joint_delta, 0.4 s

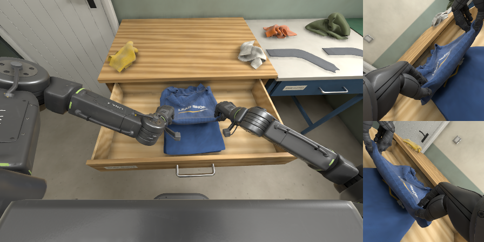R joints 22 55 -45 129 22 -55 42, 465 -155 140, 23 10 -97, 89 38 25, 3, tips 14 26 106, 18 42 105, 3 41 106, -11 39 102, -24 39 92. L joints 90 31 -124 128 12 -73 110, 448 45 140, 24 -6 -97, -94 24 -25, 4, tips 13 -27 106, 19 -44 106, 3 -43 106, -11 -40 103, -23 -40 92. Torso joints 663. Base. Head 0 57. Camera 123 -1 638, 54 0 -84, 0 -100 0

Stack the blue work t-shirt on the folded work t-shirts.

R492505498503499503500497t500516495i499490497m501495498r500499500l500500500 L495499498503499500500496t500482494i498507496m501505497r500501499l500499500 B500500500
